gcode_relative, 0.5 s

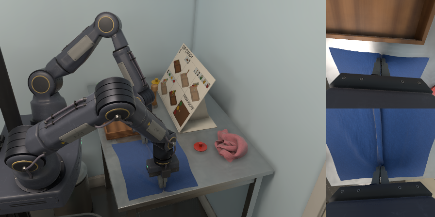R 476 -155 13, 0 0 -100, 99 13 0, 2. L 443 106 13, 0 0 -100, 99 13 0, 2. Base. Camera 323 -946 900, 15 81 -56, 98 -17 2

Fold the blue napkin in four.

T1 G91 G1 X-0.9 Y-0.4 Z16.3 A0.0 B0.0 C0.2 S3.0
T2 G91 G1 X-2.0 Y0.1 Z17.0 A-0.1 B0.4 C0.0 S2.9
